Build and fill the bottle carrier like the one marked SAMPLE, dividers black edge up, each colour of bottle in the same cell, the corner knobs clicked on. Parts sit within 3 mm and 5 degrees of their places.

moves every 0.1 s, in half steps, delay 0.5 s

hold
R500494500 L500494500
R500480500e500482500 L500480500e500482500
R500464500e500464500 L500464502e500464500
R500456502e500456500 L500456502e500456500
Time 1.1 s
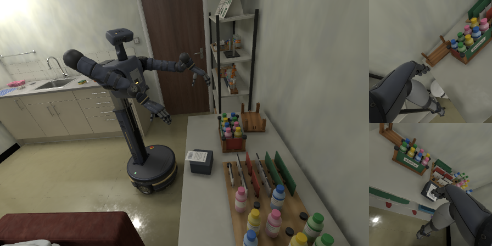C533 R453625468500600500596500471096t515488623i521606624m504606625r487607622l472604602e365529476 L520615561500600500404500529096t515512623i521394624m504394625r487393622l472396602e483600641

R498458502e500458500 L498460502e500458500
R500468500e502464498 L500468500e500466502
R500486500e502482498 L500486500
hold
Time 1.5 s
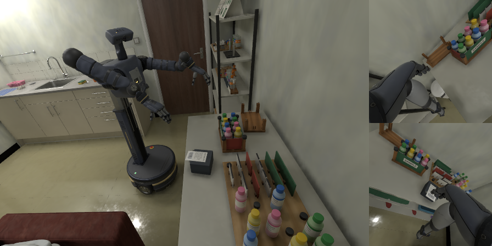C533 R453620468500600500596500471096t515488623i521606624m504606625r487607622l472604602e365525476 L520611561500600500404500529096t515512623i521394624m504394625r487393622l472396602e483596641

hold
R500498500
hold
L500498500
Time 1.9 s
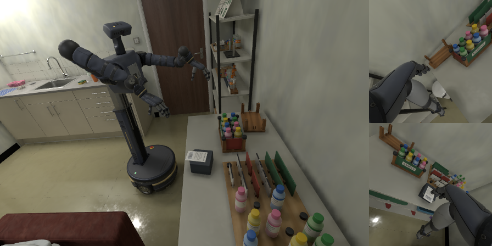C533 R453613468500600500596500471096t515488623i521606624m504606625r487607622l472604602e365517476 L520604562500600500404500529096t515512623i521394624m504394625r487393622l472396602e483589641

B500500495
B500500486
B500500474
B500500464
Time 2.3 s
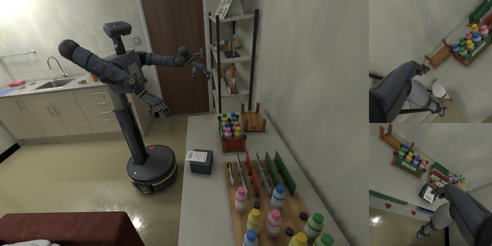C533 R453614468500600500596500471096t515488623i521606624m504606625r487607622l472604602e365518476 L520604561500600500404500529096t515512623i521394624m504394625r487393622l472396602e483589641

R496500497 L496498497 B500500454
L496498497 B500500445
B500500438
R498500500 L498500498 B500500433
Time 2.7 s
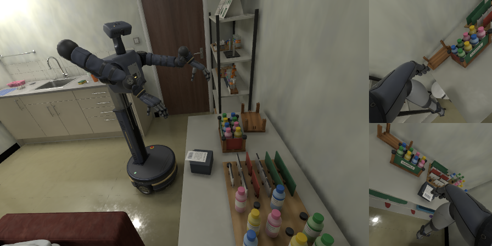C533 R449613466500600500595500469096t515488623i521606624m504606625r487607622l472604602e363518476 L519604558500600500405500531096t515512623i521394624m504394625r487393622l472396602e484589639

B500500428
B500500424
R498498502 B500500422
R498498502 B500500422
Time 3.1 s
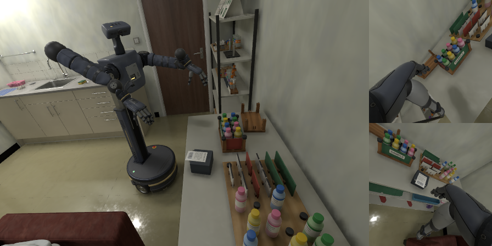C533 R425614454500600500588500453096t515488623i521606624m504606625r487607622l472604602e340518480 L510604532500600500412500547096t515512623i521394624m504394625r487393622l472396602e489589617

B500500424
B500500427
B500500431
B500500437
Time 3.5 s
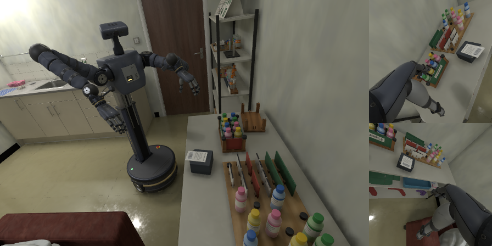C533 R395614446500600500577500436096t515488623i521606624m504606625r487607622l472604602e321518486 L494604505500600500423500564096t515512623i521394624m504394625r487393622l472396602e491589597

B500500444
B500500453
B500500462
R504500501 L504500503 B500500472
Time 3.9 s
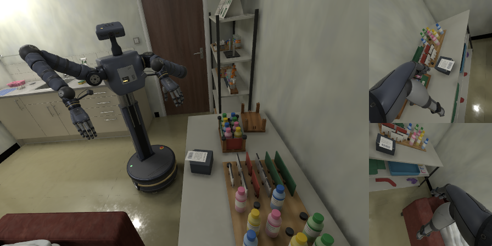C533 R355613445500600500558500419096t515488623i521606624m504606625r487607622l472604602e291518505 L466604477500600500442500581096t515512623i521394624m504394625r487393622l472396602e485589563

B500500482
R504500499 L506500501
B505500499
B514500501
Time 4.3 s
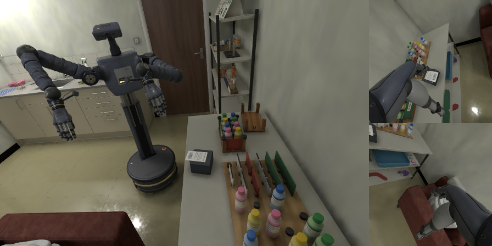C533 R334613448500600500546500411096t515488623i521606624m504606625r487607622l472604602e280518515 L448604465500600500453500589096t515512623i521394624m504394625r487393622l472396602e480589549

B524500501
B533500501
R503504492 B541500500
B548500500
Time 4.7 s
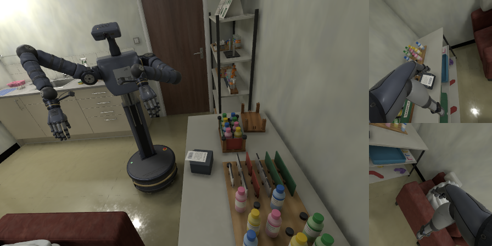C533 R328614450500600500542500409096t515488623i521606624m504606625r487607622l472604602e275518521 L442604461500600500458500591096t515512623i521394624m504394625r487393622l472396602e477589542

B555500500
B560500500
B564500499
B567500500
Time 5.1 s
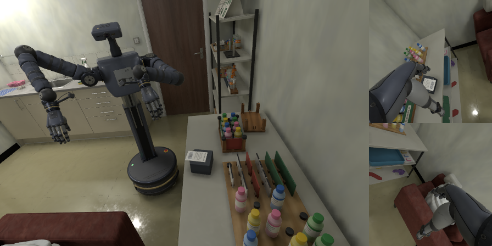C533 R333613439500600500542500409096t515488623i521606624m504606625r487607622l472604602e279518512 L448604451500600500457500590096t515512623i521394624m504394625r487393622l472396602e481589534

B568500500
L500500500 B567500500
B565500499
B562500500
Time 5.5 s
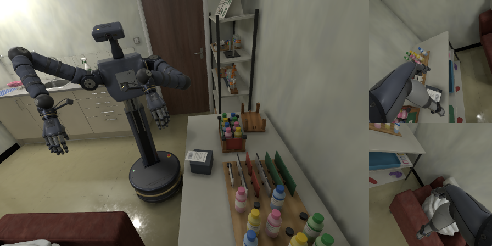C533 R344613417500600500542500409096t515488623i521606624m504606625r487607622l472604602e290518490 L458604429500600500457500591096t515512623i521394624m504394625r487393622l472396602e492589512

B558500500
B552500500
B545500500
B536500500
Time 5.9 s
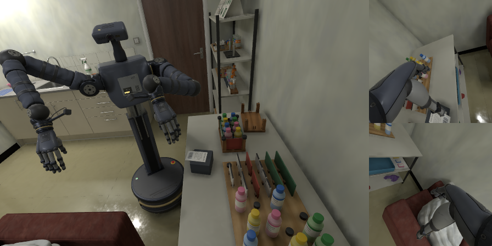C533 R358614386500600500542500409096t515488623i521606624m504606625r487607622l472604602e305518457 L472604398500600500458500591096t515512623i521394624m504394625r487393622l472396602e507589479

B527500500
B518500500
B509500500
B502500501
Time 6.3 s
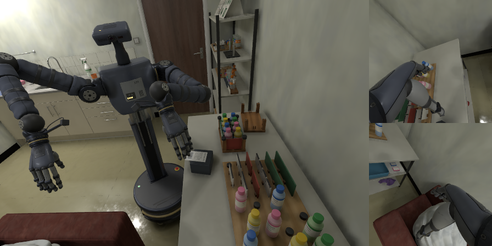C533 R368614365500600500542500409096t515488623i521606624m504606625r487607622l472604602e315518436 L482605376500600500458500591096t515512623i521394624m504394625r487393622l472396602e517589458

B500500505
B500500511
B500500516
B500500521
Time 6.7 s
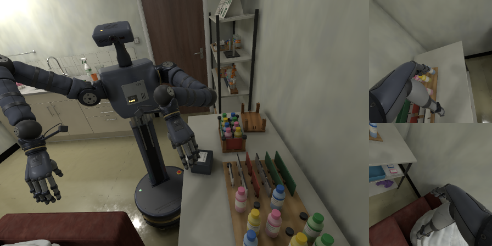C533 R372614357500600500542500409096t515488623i521606624m504606625r487607622l472604602e319518428 L486604368500600500458500591096t515512623i521394624m504394625r487393622l472396602e521589450

R504500499 L504502501 B500500526
B500500531
B500500535
B500500539
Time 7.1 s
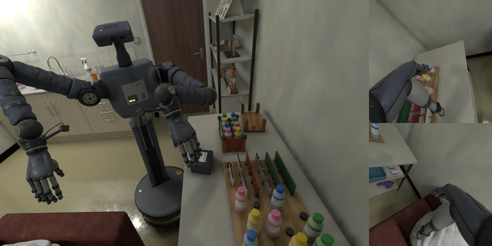C533 R374613357500600500544500410096t515488623i521606624m504606625r487607622l472604602e320518427 L488604371500600500456500590096t515512623i521394624m504394625r487393622l472396602e521589452

L502500500 B500500544
R502500500 B500500548
B500500552
B500500556
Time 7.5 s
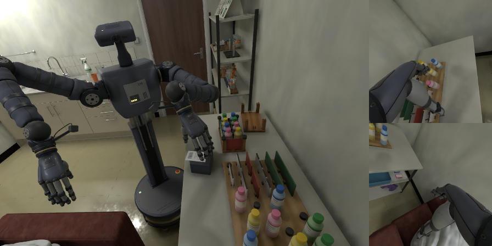C533 R387614354500600500552500414096t515488623i521606624m504606625r487607622l472604602e326518420 L500604378500600500448500586096t515512623i521394624m504394625r487393622l472396602e525589460

B500500560
B500500563
L502500502 B500500566
B500500569
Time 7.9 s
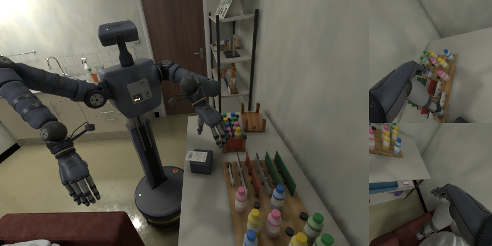C533 R412614351500600500565500424096t515488623i521606624m504606625r487607622l472604602e343518406 L519604393500600500435500576096t515512623i521394624m504394625r487393622l472396602e532589480

R502498500 B500500572
B500500575
B500500577
R500500502 B500500579
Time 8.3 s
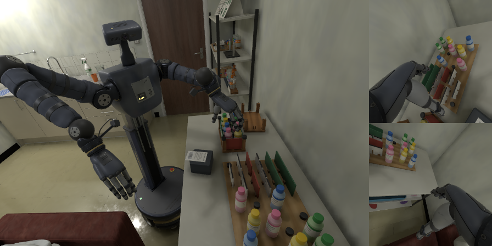C533 R438614354500600500576500435096t515488623i521606624m504606625r487607622l472604602e357518397 L537604412500600500424500564096t515512623i521394624m504394625r487393622l472396602e534589497

B500500581
L500498502 B500500583
B500500584
B500500585
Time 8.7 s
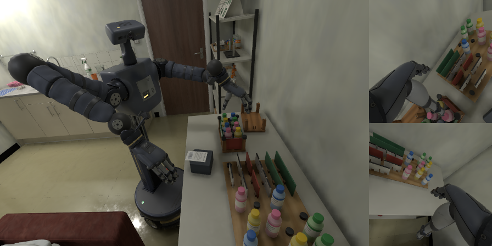C533 R471613363500600500589500454096t515488623i521606624m504606625r487607622l472604602e383518387 L554604442500600500411500546096t515512623i521394624m504394625r487393622l472396602e533589524

B500500585
B500500586
B500500586
B500500586
